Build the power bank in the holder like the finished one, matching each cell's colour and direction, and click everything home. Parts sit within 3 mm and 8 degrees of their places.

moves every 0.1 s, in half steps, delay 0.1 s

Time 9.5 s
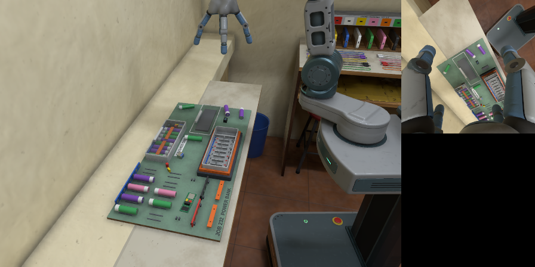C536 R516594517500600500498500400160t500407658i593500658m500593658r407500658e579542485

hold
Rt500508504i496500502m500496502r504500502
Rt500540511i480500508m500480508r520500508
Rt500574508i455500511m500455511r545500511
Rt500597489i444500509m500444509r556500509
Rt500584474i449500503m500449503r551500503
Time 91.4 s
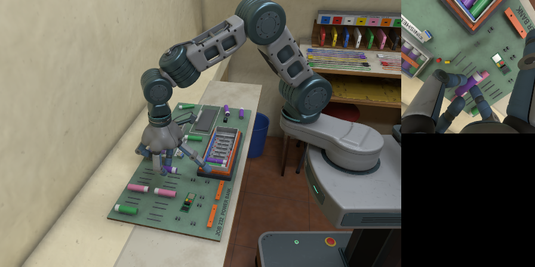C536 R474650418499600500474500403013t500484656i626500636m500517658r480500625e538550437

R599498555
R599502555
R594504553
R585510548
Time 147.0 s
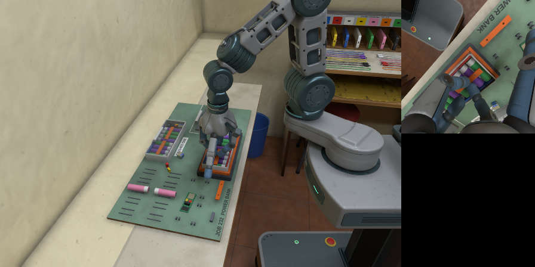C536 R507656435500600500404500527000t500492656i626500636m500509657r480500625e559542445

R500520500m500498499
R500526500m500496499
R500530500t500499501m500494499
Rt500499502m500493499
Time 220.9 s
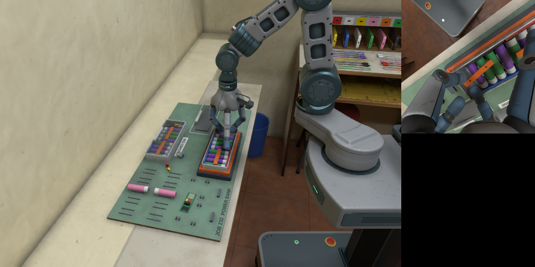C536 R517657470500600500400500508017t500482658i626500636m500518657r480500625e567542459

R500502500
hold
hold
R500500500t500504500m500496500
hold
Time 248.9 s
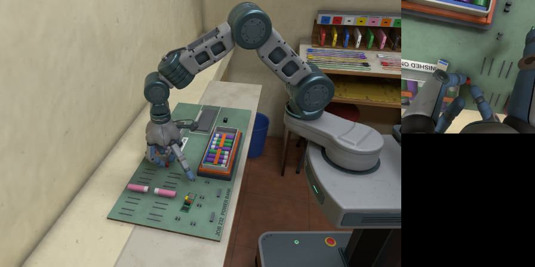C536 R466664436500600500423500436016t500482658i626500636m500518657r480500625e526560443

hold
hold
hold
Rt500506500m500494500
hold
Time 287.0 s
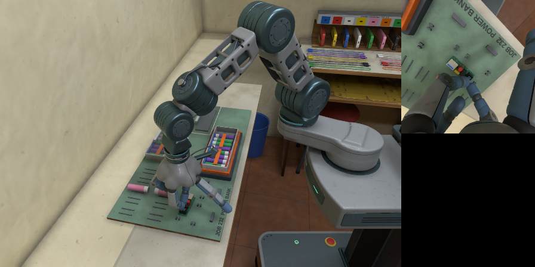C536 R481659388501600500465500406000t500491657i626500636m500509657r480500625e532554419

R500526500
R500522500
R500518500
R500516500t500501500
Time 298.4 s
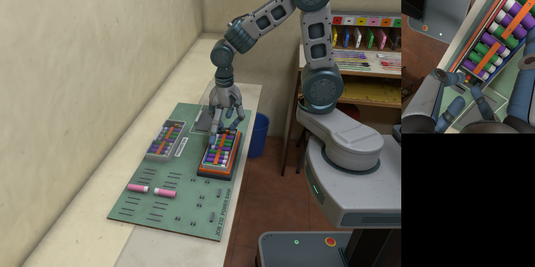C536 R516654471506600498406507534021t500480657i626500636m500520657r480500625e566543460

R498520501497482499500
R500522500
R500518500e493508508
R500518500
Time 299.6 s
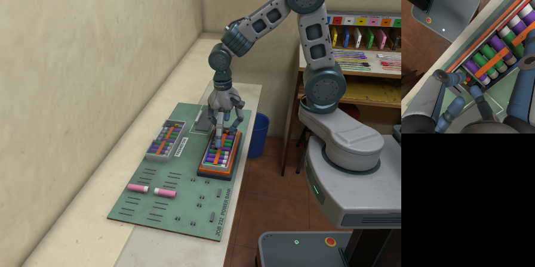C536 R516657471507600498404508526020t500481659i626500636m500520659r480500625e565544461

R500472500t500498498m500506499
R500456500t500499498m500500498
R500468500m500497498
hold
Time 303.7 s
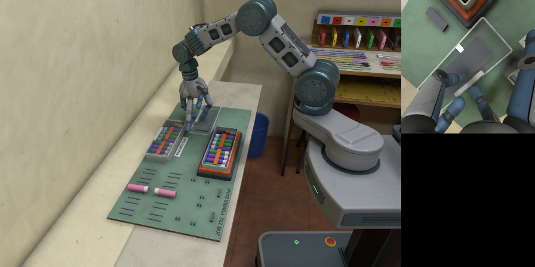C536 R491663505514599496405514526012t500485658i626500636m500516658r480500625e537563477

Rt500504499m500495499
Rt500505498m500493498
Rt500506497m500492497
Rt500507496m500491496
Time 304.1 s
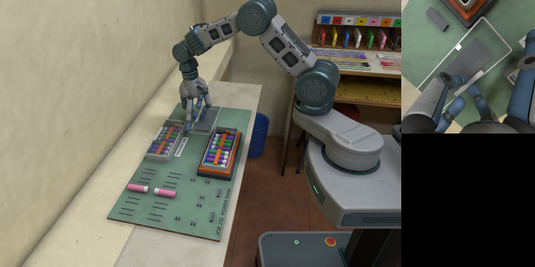C536 R491663505514599496405514526007t500487658i626500636m500513659r480500625e537563477

Rt500508495m500490495
Rt500508495m500489494
hold
hold
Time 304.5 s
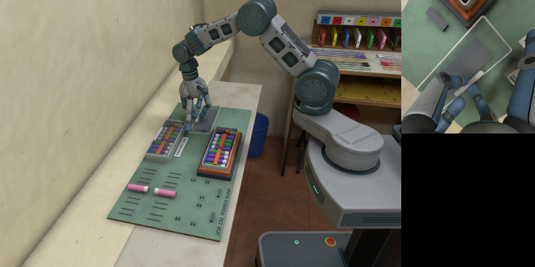C536 R491663505514599496405514526005t500488657i626500636m500513658r480500625e537563477

R500474496
R501448488
R509436458e534464473
R515438424501500502500
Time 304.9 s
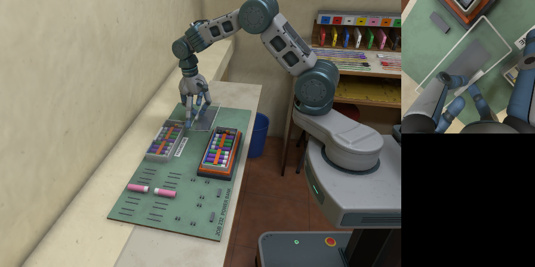C536 R492656503514599496405514526005t500488657i626500636m500513658r480500625e541559474

R521450399502500504500
R524466387500500504500
R525482380500500504500
R527492379500500504500
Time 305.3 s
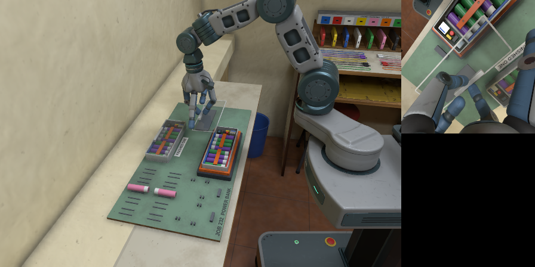C536 R496647481510599498404511526005t500488657i626500636m500513658r480500625e552548462

R526502382500500504500
R524510391499500503500
R518520416499500503500
R511524444
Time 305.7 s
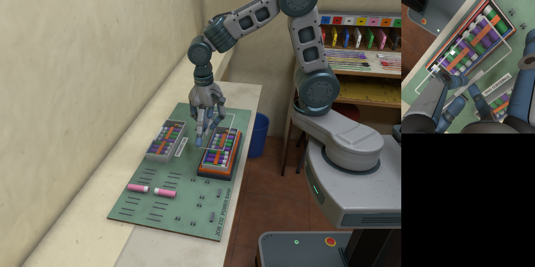C536 R502648457507600499404507526005t500488657i626500636m500513658r480500625e558544454

R506518471
hold
hold
hold
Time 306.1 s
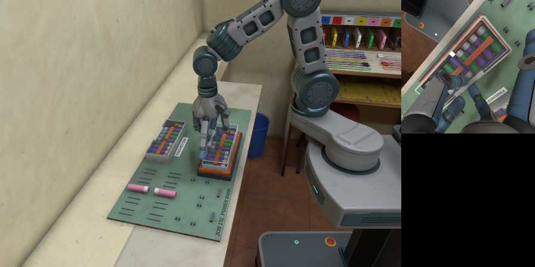C536 R503651452506600499404507526005t500488657i626500636m500513658r480500625e557544452

hold
R501510502
R501522502501500502500
R501524502
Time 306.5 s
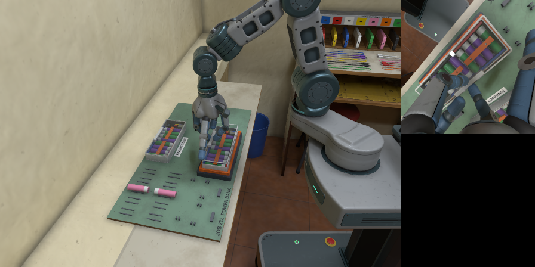C536 R503653452506600498404507526005t500488657i626500636m500513658r480500625e556544453

R502516499
R500516500t500500501m500499499
R500522500t500500502m500498499
Rt500499503m500496498
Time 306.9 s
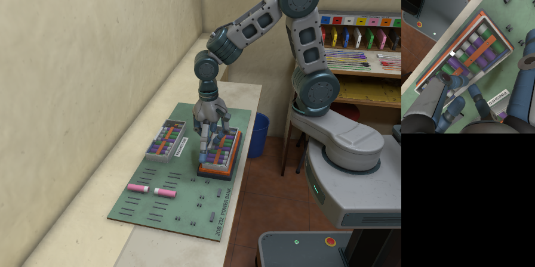C536 R503655452506600499404506526005t500489657i626500636m500513658r480500625e555544452

Rm500494498
R498516501t500497504m500492497
R498510501t500495504m500490496
R498506501
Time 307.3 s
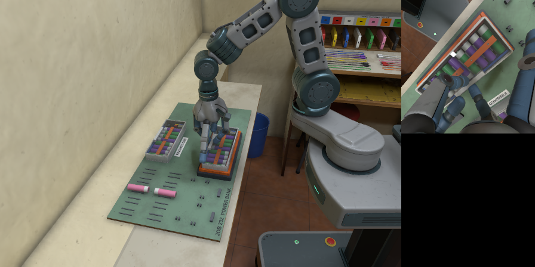C536 R503654452506600498404506526005t500490658i626500636m500514659r480500625e556544453

R500504500t500498498m500497498
R500504500t500498496m500496497
Rt500499494m500495496
Rt500501495m500494496
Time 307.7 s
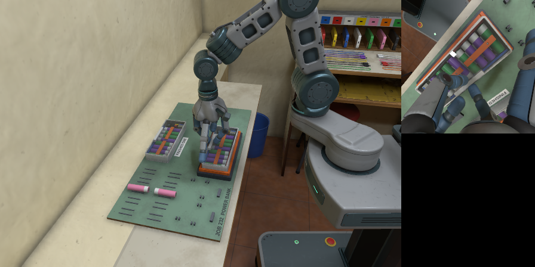C536 R503655452506600499404506526007t500486657i626500636m500513658r480500625e556545452

Rt500503498m500493497
Rt500496502m500500497
Rt500491506m500505498
Rt500487507m500510500
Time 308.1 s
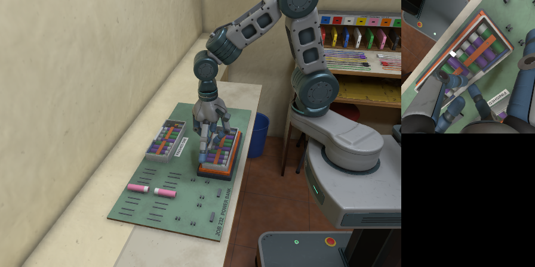C536 R503655452506600499404506526009t500485655i626500636m500513656r480500625e556544452

Rt500496503m500511500
Rm500503501
Rt500501499m500497501
Rt500503498
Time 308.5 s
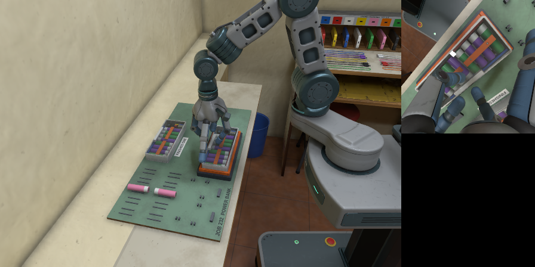C536 R503654452506600499404506526022t500480659i626500636m500522656r480500625e556544452

Rt500504497m500496501
Rt500505497m500498500
Rt500501499
Rt500499501
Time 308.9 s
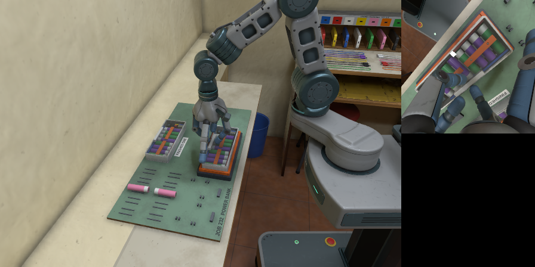C536 R503655452506600499404506526015t500483657i626500636m500517657r480500625e556544452

Rt500498502m500501500
hold
R502496499t500499501
R506478499t500498501
R513454500t500499500e543490506
R523426498
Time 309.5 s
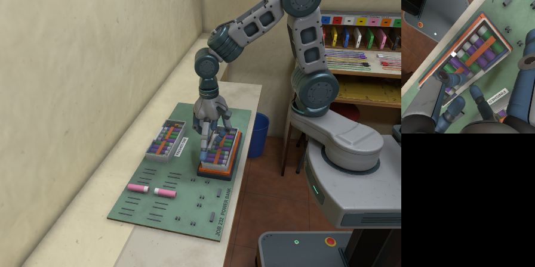C536 R504650452505600499404506526017t500482658i626500636m500518657r480500625e560543453

R529406500
R530398497
R530402497500500500500
R526418499
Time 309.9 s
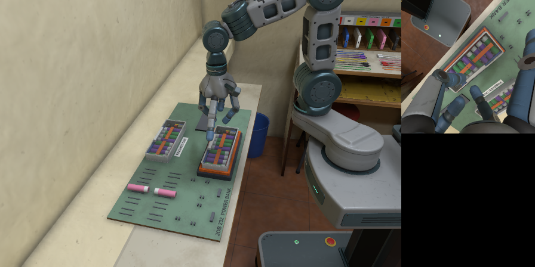C536 R511629452504600499404505526017t500482658i626500636m500518657r480500625e576541453

R518438500
R509468500
R502490499
hold
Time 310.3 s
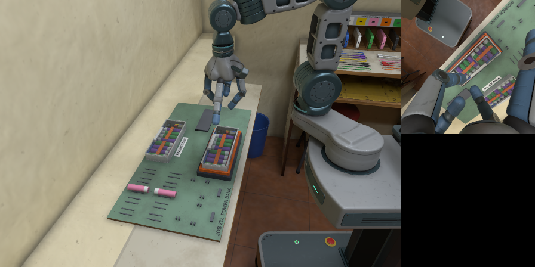C536 R513621452505600499404505526017t500482658i626500636m500518657r480500625e581540453

hold
hold
hold
hold
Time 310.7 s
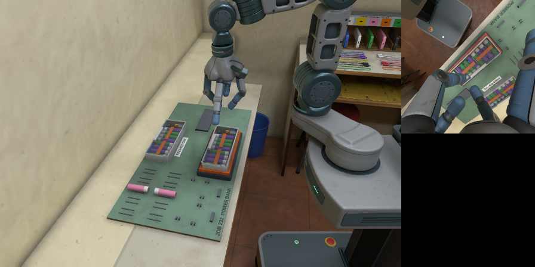C536 R513621452505600499404505526017t500482658i626500636m500518657r480500625e580540453

hold
hold
hold
hold
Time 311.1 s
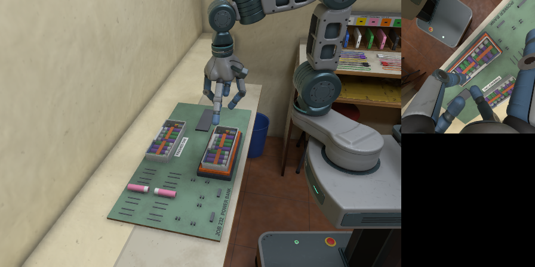C536 R513621451505600499404505526017t500482658i626500636m500518657r480500625e580540453

done
